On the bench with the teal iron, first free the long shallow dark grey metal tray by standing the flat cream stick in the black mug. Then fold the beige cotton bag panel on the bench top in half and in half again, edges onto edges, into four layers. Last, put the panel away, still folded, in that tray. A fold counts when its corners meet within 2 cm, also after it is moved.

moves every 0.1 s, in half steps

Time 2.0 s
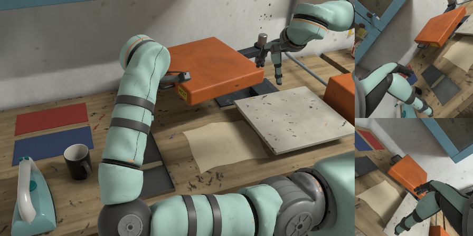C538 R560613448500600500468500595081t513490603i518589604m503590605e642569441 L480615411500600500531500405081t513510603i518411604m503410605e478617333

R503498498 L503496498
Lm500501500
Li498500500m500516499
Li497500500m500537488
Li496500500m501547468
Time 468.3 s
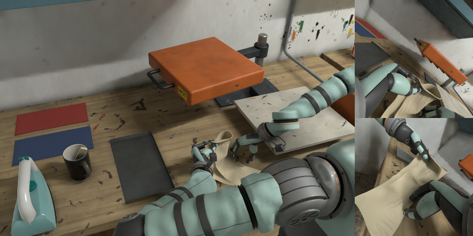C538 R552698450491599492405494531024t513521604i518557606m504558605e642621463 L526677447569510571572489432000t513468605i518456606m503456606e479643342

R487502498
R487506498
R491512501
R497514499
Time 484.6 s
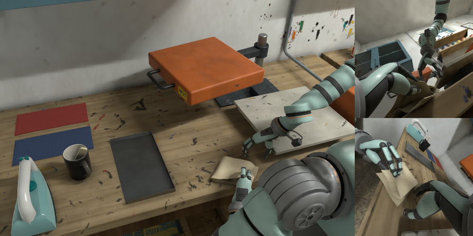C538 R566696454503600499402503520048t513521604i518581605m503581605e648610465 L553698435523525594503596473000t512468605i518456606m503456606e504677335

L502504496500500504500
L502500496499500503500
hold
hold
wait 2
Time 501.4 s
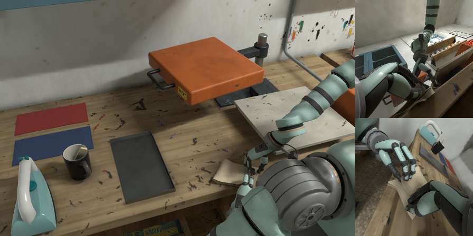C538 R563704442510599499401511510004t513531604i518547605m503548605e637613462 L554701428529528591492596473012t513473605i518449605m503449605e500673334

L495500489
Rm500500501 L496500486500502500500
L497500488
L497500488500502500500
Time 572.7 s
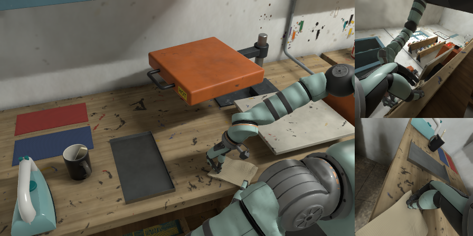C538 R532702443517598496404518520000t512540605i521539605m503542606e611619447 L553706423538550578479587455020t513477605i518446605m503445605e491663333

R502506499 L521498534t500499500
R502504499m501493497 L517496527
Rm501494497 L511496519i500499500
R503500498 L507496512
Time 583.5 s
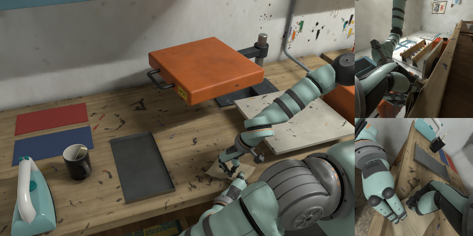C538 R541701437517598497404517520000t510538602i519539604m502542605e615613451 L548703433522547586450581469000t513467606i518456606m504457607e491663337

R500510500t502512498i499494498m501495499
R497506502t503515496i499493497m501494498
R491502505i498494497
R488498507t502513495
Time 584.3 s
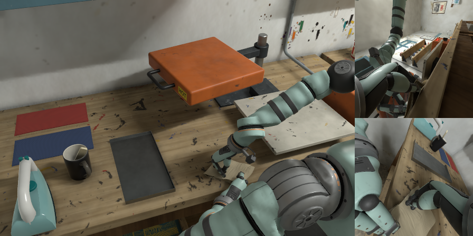C538 R535703440517598496404518520000t512544603i520537604m503540606e612617448 L548703433522547586450581469000t513467606i518456606m504457607e491663337

R483496510
R483496510i498491496
R483498510
R486498508
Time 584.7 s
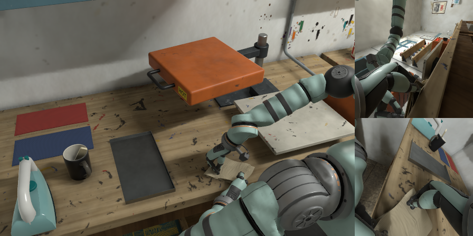C538 R531703442517598496404518520000t511544603i517540605m504540606e610620446 L548703433522547586450581469000t513467606i518456606m504457607e491663337

R491498505i499489495
R497500502e502518499
Re506520501
R501500502
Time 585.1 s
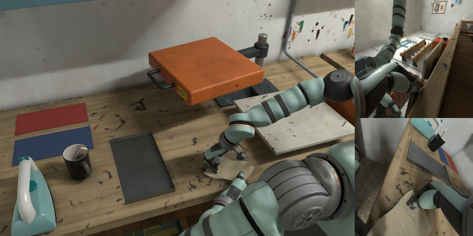C538 R529703443517598496404518520000t511543603i518540605m504540605e610623445 L548703433522547586450581469000t513467606i518456606m504457607e491663337

hold
hold
L503498501498500497500
L506494501496500493500t500489496i499507497m500504497
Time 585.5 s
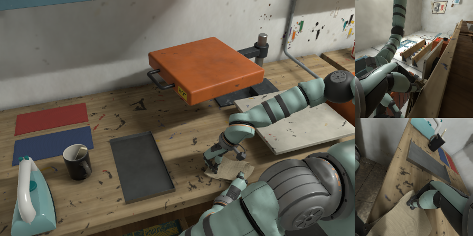C538 R529703443517598496404518520000t511543603i518539605m504540605e610623445 L548703433522547586451581468000t513467606i518456606m504457607e491663337

L506490501495500489500t500498498i500499499m500497498
L506490501492500484500t500505498i500493499m500492498
L504492502491500482500t500505498i500488500m500491499
L501494502491500482500t500506498i500487499m500492499
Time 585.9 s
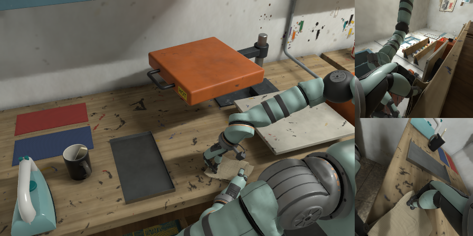C538 R529704444517598496404517520000t511543603i518539605m504539605e610623445 L548702433528549583460584464007t513471605i518452606m504451605e490663338

L499496498491498482500t500503499i500495499m500497500e492492510
L497496495492500484500t500501500
L496496493494500487500i500503500
L495498489495500491500
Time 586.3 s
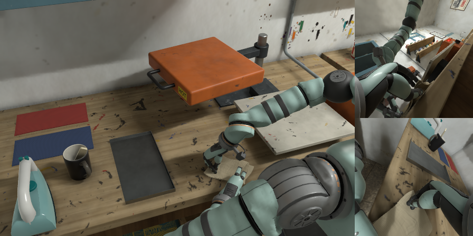C538 R529704444517598497404517520000t511543603i518539605m504540605e610623445 L548702433533550580470586459014t513474604i518446605m504448605e489661339

L495498484
L497496483
L496496482
L495496480502500499500
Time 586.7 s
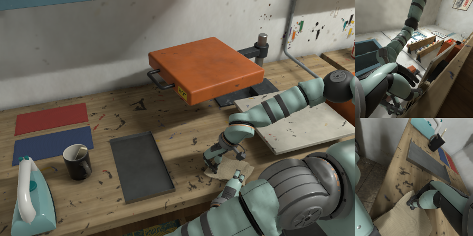C538 R529704444517598497404517520000t511543603i518540605m504540605e610623445 L546702429534550579472586457013t513473604i518448605m504448605e487659337

L493496476
L493494474
L494492475
L495492477
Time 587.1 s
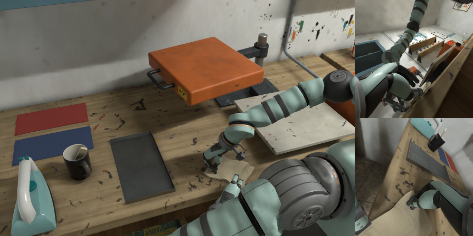C538 R529704444517598497404517520000t511543603i518540605m504540605e610623445 L544701424534550580473586458013t513473604i518448605m504448605e486656334

L499492487
hold
hold
R503494498 L504496495498500497500
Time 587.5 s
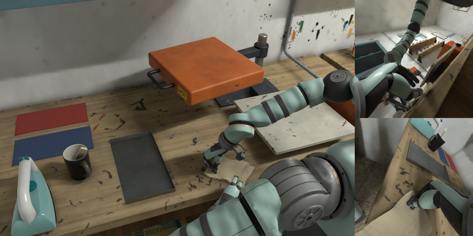C538 R529704444517598496404517520000t511543603i518540605m504540605e610623445 L544700422535550580473587458013t513473604i518448605m504448605e486655332

R503490498 L504492488496500493500
R502484499 L507488481496500493500
R503478498 L510486478496500493500
R509474499 L508486479
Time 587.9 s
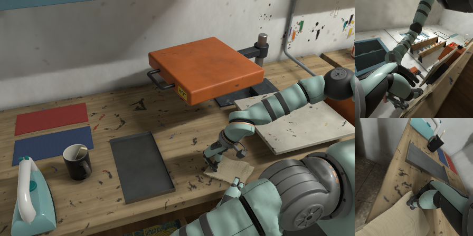C538 R529701443517598497404518520000t511543603i518540605m504540605e611621446 L545699419537551578478586455013t513473604i518448605m504448605e485653330

R513472499 L507488481
R523476500 L507492489502500499500
R533482501t501494501i500502501m500502500 L505496497
R540488501
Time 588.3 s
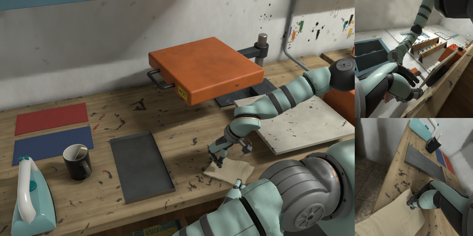C538 R534696444517599497404517520000t511543603i518540605m504540605e615616450 L545697416538550578478587455013t513473604i518448605m504448605e485652329

R543494502t501494501i501502501
R539500502t500495501m499501501
R529502501t500495501
R516500500t499494501i501502501
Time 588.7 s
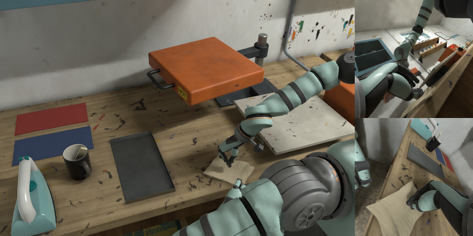C538 R541696444517599497403517520000t512542603i519540605m503541605e620613454 L546697416538550578478587455013t513473604i518448605m504448605e485652329

Rt499494501i501503501m500502501
Rt499494501i502503501
Rt499495500i501502501m500502501
Rt498496500i501502501
R503496498t498497500i501502501m499501501
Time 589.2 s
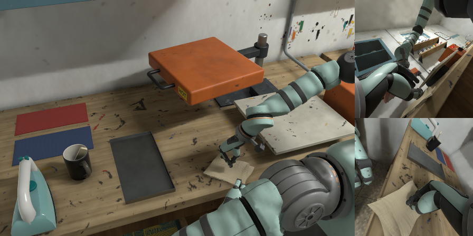C538 R542697444517598496404518520000t512541601i519540605m503540605e620613454 L545697416538550578478587455013t513473604i518448605m504448605e485652329

R503498498i502502501 Lt500504500i500496500m500496500
R503508498t497497500 L507500503
R503520498i502503501 L510502505t500504500i500496500
R503524498 L509508506
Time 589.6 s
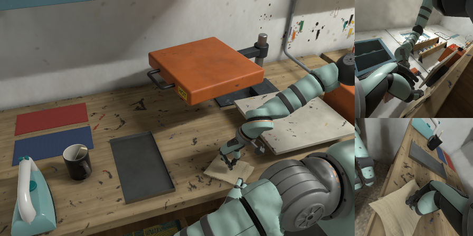C538 R542700444517598496404518520000t511541600i521540605m502540605e620615454 L547698417538550578479587455021t513477604i518444605m504444605e486653329

R504520500 L509516506
R503514498 L509520506
R503510498m500501500 L509520506
R503504498 L508516505
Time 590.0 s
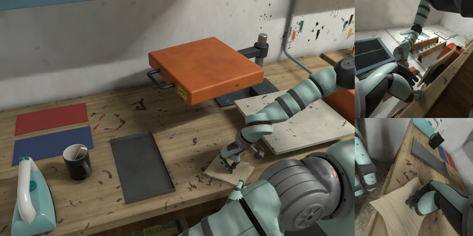C538 R542703444517598496404518520000t511541600i521540605m502540605e620617453 L548703419538550578479587455022t513478604i518443605m504444605e488657331

R503500498t499506499i500496498m501498499 L506514506
Rt500511498i498492497m501496499 L506510506
R504498495t500511498 L504506507
R505498492t501511497m501495498
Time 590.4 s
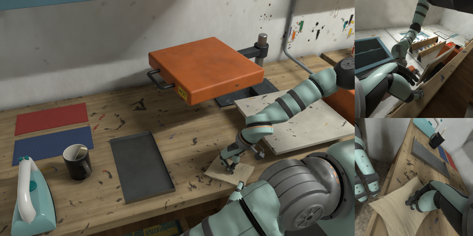C538 R543704444517598496404518520000t512543602i521537604m502540606e620618453 L548706420538550578478587455022t513478604i518443605m504444605e489660332

R505498492i497494497 L503498501
R505498492
R505498492t501509496
hold
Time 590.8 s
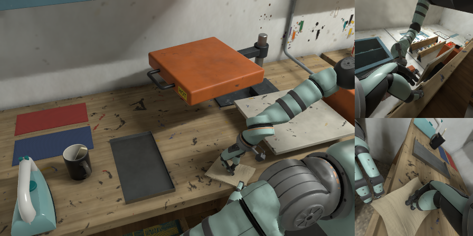C538 R543704442517598497404517520000t512545602i521537604m502539605e620617453 L549706421538550578478587455022t513478604i518443605m504444605e489660332

Ri496494497
Rt502509497
Ri496493497
hold
hold
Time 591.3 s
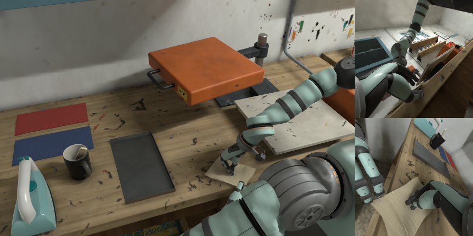C538 R543704442517598496404518520000t512545603i521538604m503539605e620617453 L549706421538550578478587455022t513478604i518443605m504444605e489660332

Rt502510496
hold
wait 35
L509498506
L513500513
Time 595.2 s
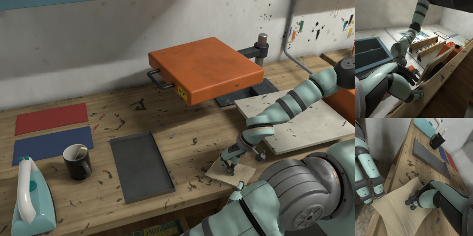C538 R543704442517598496404518520000t512545603i521538604m503539605e620617453 L549706421538550578478587455022t513478604i518443605m504444605e490661333

L513500520
L512500523
L514498522
L513496520
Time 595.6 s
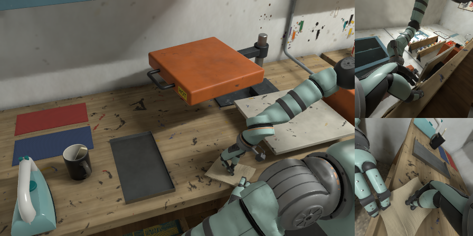C538 R543704442517598496404518520000t512545603i521538604m503539605e620617453 L552706426538550578478587455022t513478604i518443605m504444605e491664336

L509492518
L506490513
L504488507
L503486501
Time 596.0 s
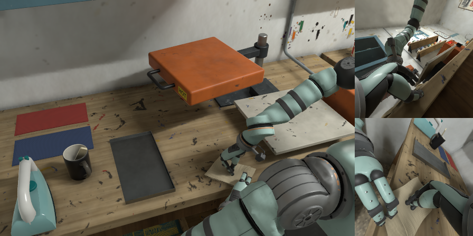C538 R543704442517598496404518520000t512545603i521538604m503539605e620617453 L553705429538550578478587455022t513478604i518443605m504444605e492665337

L502482499
L503482501
L503482501
L502484499
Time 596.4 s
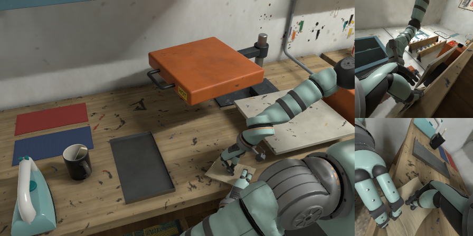C538 R543704442517598497404518520000t512545603i521538604m503539605e620617453 L553702430538550578478587455022t513478604i518443605m504444605e491664337

L500486500
L501488502
hold
L502496499
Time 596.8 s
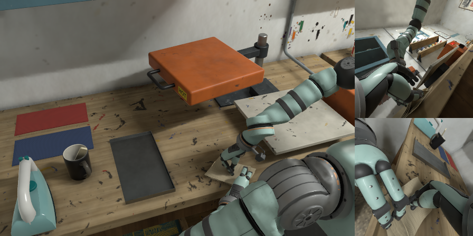C538 R543704442517598496404518520000t512545603i521538604m503539605e620617453 L552700430538550578478587455022t513478604i518443605m504444605e491663336

hold
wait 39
R503492498
R503486498
R502478499
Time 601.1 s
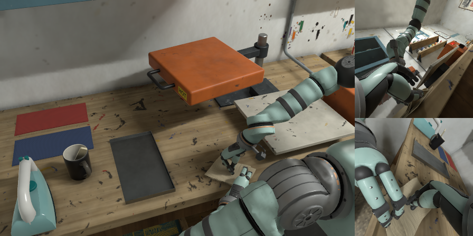C538 R543702442517598497404517520000t512545603i521538604m503539605e620616454 L552700430538550578478587455022t513478604i518443605m504444605e490663336

R499472498
R487476501
R474484504t501494502i497504501m501503500
R468496501t500491501
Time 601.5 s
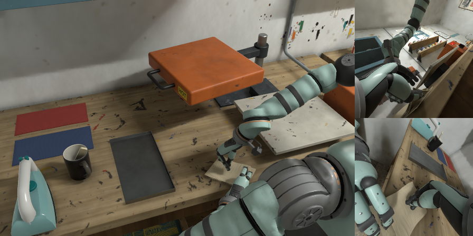C538 R539698443517598496404518520000t512544603i520541605m503540605e618614452 L552700430538550578478587455022t513478604i518443605m504444605e490663336

R469504500t500492501i497503501m501502500
R478512499t500493501i499501500
R488518500t500493501
R496518500t499494501i501501500m500501500
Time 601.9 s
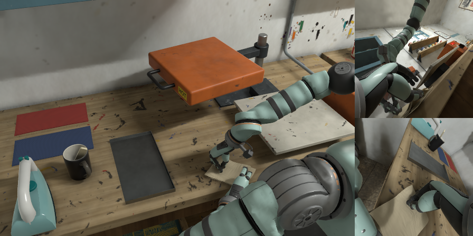C538 R534702443518598496404518520000t512542602i519541605m504540605e614619449 L552700430538550578478587455022t513478604i518443605m504444605e490663336

R502512499
R502504499t499496501m499501501 L502496499501500506500
R502502499t499500501i500497499m500499501 L500496500505500511500
Rt500507499i499494498m500497500 L500498500509500518500
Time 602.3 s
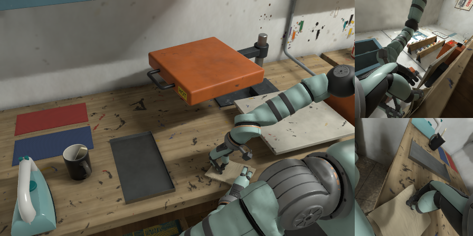C538 R534704443517598496404518520000t512541602i519539605m503539605e613621448 L552700430535550579475586456022t513478604i518443605m504444605e490663336

Rt501512496i498491496m501496498 L499500503511500522500
Rt501512496 L498500504512500523500
R503498498t501511496 L498498504513500525500
Rm500496498 L499498503510500524500
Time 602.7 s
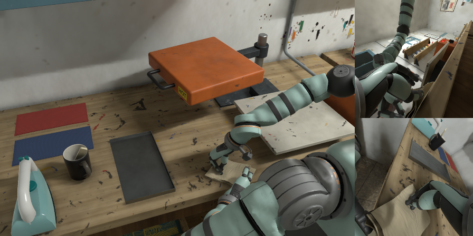C538 R534704443517598496404518520000t513544603i521538604m504539605e613621448 L551700431525548584457583465022t513478604i518443605m504444605e491663336

Rt501510496 L498500501508500521500e496498505
Rt502511496 L498500501507500515500
L499498503505500509500
L500498500503500505500
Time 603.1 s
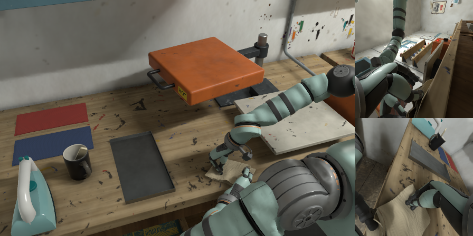C538 R534704443517598496404518520000t512545603i521538604m503539605e613621449 L550701432521546586449580469022t513478604i518443605m504444605e491663336

L502498499
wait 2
L502498499
L502502499
hold
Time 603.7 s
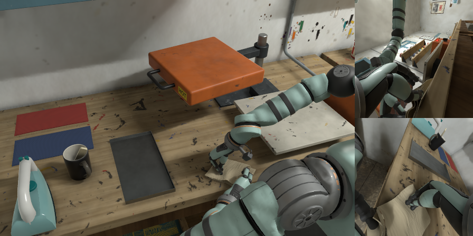C538 R534704443517598496404518520000t512545603i521538604m503538605e613621449 L550701432521546586449580469022t513478604i518443605m504444605e491663336

L503500498
L504500500
L506498499
L509498499t501502501
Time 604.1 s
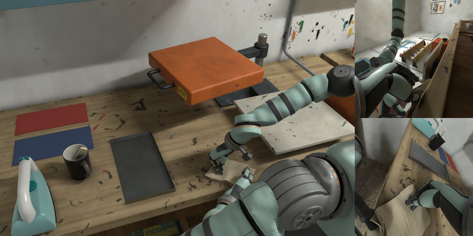C538 R534704443517598496404518520000t512545603i521538604m503538605e613621449 L550702432521546586449580469021t512477604i518443605m504444605e491664336

L511498498
L509498499
L510498501t501503501
L507498500
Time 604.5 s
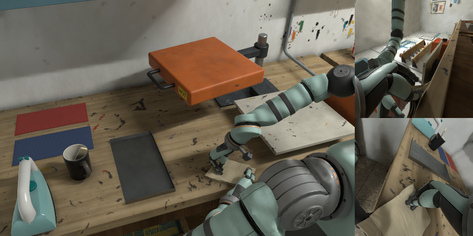C538 R534704443517598496404518520000t512545603i521538604m503538605e613621449 L552702432520546586449580469021t512477604i518443605m504444605e492665336

Lt502503501
hold
Lt503504500
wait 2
Rt502510496 L502498499498500497500t502499500i500502500m500502500
Rt502508497i495493497 L499496498496500493500t501497500i500504500m500504500
Rt502507497i496494497 Li500504500m500504500
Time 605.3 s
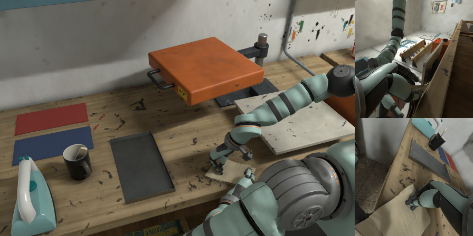C538 R534704443517598496404518520000t512545603i520539604m503538605e613621449 L552702432522547585451581468018t512476604i518445605m504445605e492665336

Rt502507497m501498499 L502498499t500497500i500505500m500504500
L502500499t500497500i500505500m500504500
Rt502506498 Li500505500m500504500
Ri497494497 L501498497t500497500i500505500m500505500
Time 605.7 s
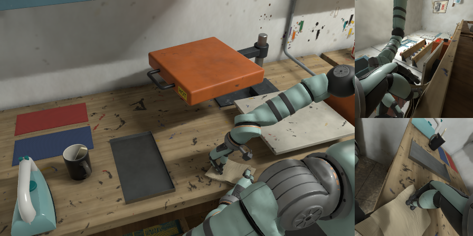C538 R534704443517598496404518520000t512545603i520539604m503539605e613621449 L552702432522547585452581467010t513473604i518450605m504450605e492665336

L501500497t500497500i500505500m500505500
L501500497t500497500i500505500m500505500
L501500497t500497500i500506499m500505500
Rt502505498 L499500498t500497500i500506499m500505500
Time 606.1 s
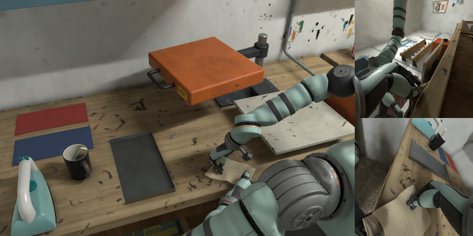C538 R534704443517598496404518520000t512545603i519539604m503539605e613621449 L551702431522547585451581467000t513469604i518457605m504456605e492665336

Lt500496500m500505500
R502494499 L502500499t500496500i499504499m500505500
R502488499 L501500497t500495500
R503480498 L501500497t500494500
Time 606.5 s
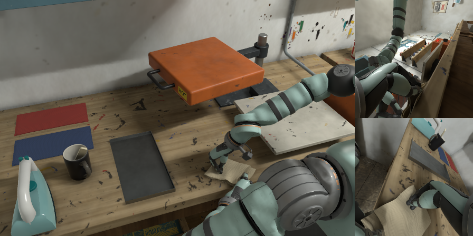C538 R534703443517598496404518520000t512545603i519539604m503539605e613620449 L551703431522547585451581468000t513469605i518460605m503459607e491665336

R503474498 L501500497t500492499
R506474491 L501500497t500491499
R510476482 L502500499t500492498i500503499m501505497
R515482479t501493502i499502501m500503500 L502500499t501488496i499506498m501507496
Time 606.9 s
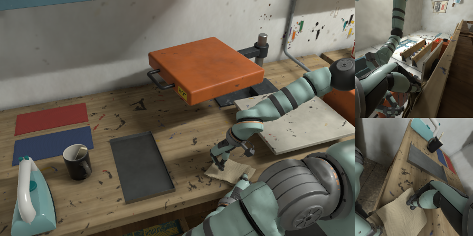C538 R535698441517598497403517520000t512545603i519539604m503539605e614616450 L551703431522547585452581468000t512467606i518459605m503457608e491664336

R517488478t500492501i500502501 L502500499t501486496i499508497m501508496
R512492485
Rt499493500i501501500
Rt499493501
